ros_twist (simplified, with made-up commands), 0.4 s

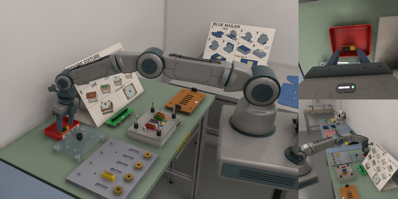R 816 54 47, 18 2 -98, -21 -98 -6, 57. Base. Camera 204 920 725, 23 -84 -48, -96 -26 0

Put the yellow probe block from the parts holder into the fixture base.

twist: {linear: {x: -0.144, y: 0.108, z: 0.081}, angular: {x: -0.13, y: 0.08, z: 0.87}}
gripper: {position: 0.057}
cmd_vel: {linear: {x: 0.000, y: 0.000}, angular: {z: 0.000}}
